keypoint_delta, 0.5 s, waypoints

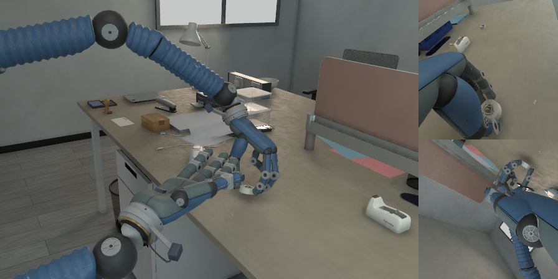R -2 291 767, 28 -86 44, 43 52 74, 45, tips 92 165 119, 46 229 154, 7 244 163, -30 226 162. L 142 579 1068, -13 96 -26, -91 -1 41, 46, tips 27 -35 198, 42 -106 200, 12 -109 200, -18 -69 90. Camera 625, 1 37 93, 100 -2 0

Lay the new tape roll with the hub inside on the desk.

R500500500503502503499497496t500500500i500500500m500500500r500504493 L500508499514499494487499507t501487498i499506499m500507498r500500501
